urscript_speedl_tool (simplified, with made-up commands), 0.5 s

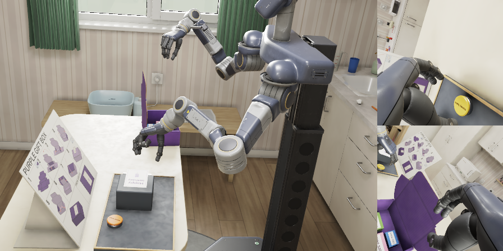R -45 570 1937, -20 94 -29, -56 -35 -75, 34, tips 15 22 124, 23 71 125, 6 72 125, -10 40 65, -21 39 59. L -94 800 1418, -16 94 -30, 88 0 -47, 70, tips 15 -4 125, 24 -89 126, 6 -89 125, -10 -40 66, -21 -39 59. Base. Camera 1747, 3 43 90, 100 -7 0

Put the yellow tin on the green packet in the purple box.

right: speedl(in_tool([0.000, 0.000, 0.000, 0.00, 0.00, 0.00]), a=5)
right: rq_move(165)
right: set_thumb([0.000, 0.000, 0.000])
right: set_index([0.000, 0.000, 0.000])
right: set_middle([0.000, 0.000, 0.000])
right: set_ring([0.000, 0.000, 0.000])
right: set_little([0.000, 0.000, 0.000])
left: speedl(in_tool([-0.046, 0.004, 0.021, 0.02, 0.00, 0.08]), a=5)
left: rq_move(70)
left: set_thumb([0.000, 0.000, 0.000])
left: set_index([0.000, 0.000, 0.000])
left: set_middle([0.000, 0.000, 0.000])
left: set_ring([0.000, 0.000, 0.000])
left: set_little([0.000, 0.000, 0.000])
set_base([0.000, 0.000, 0.000])
